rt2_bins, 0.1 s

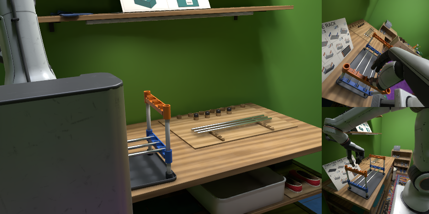R 528 -20 320, 2 -3 -100, -6 -100 3, 29, tips 21 41 176, 34 91 178, 9 92 178, -14 57 94, -30 55 84. Base. Camera -595 27 602, 88 -38 -29, -40 -91 -4

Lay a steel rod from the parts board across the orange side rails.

0 128 128 128 128 128 128 200 128 128 128 128 128 128 128 128 128 128 128 128 128 128 128 128 117 128
